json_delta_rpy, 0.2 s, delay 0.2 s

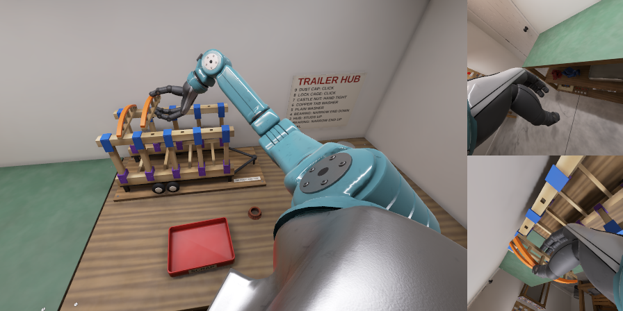R 595 -477 292, 85 52 -3, -4 0 -100, 35, tips 15 20 124, 22 69 125, 4 71 125. L 470 379 242, 0 1 -100, -100 0 0, 50, tips 15 -14 124, 22 -80 125, 4 -79 126. Base. Head -60 39. Camera 93 -75 570, 38 -67 -63, -87 -50 0

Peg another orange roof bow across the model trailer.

{"right": {"position": {"x": -0.4, "y": 0.1, "z": -1.9}, "grip": 0.20, "thumb": {"thumb_x": 0.0, "thumb_y": -3.0, "thumb_z": 1.0}, "index": {"index_x": 0.0, "index_y": 2.0, "index_z": 1.0}, "middle": {"middle_x": 0.0, "middle_y": 1.0, "middle_z": 0.0}}, "left": {"grip": 0.52}}
